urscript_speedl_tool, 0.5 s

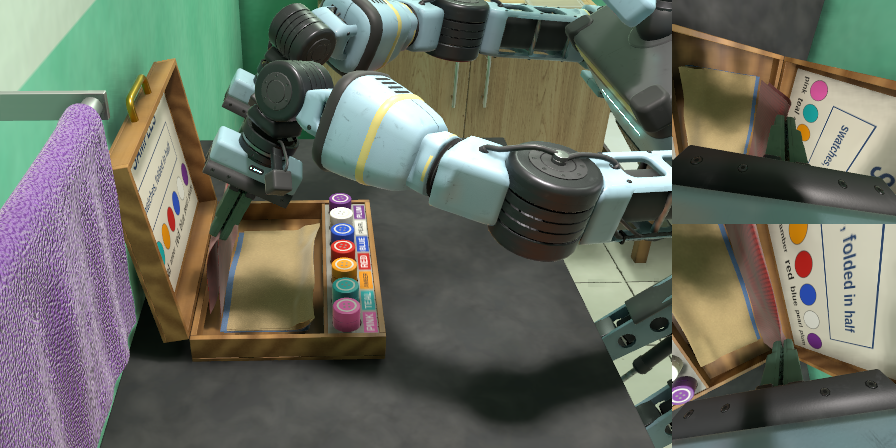R -147 518 1025, -49 87 -1, -87 -49 -2, 2. L -145 522 839, -47 88 -2, -88 -47 -3, 2. Base. Camera 680, 0 53 85, 100 0 0

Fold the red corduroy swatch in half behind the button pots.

speedl(in_tool([0.000, 0.000, 0.003, 0.00, 0.00, 0.00]), a=5) # right
rq_move(253) # right
speedl(in_tool([0.000, 0.002, 0.002, -0.01, 0.00, 0.00]), a=5) # left
rq_move(255) # left
set_base([0.000, 0.000, 0.000])
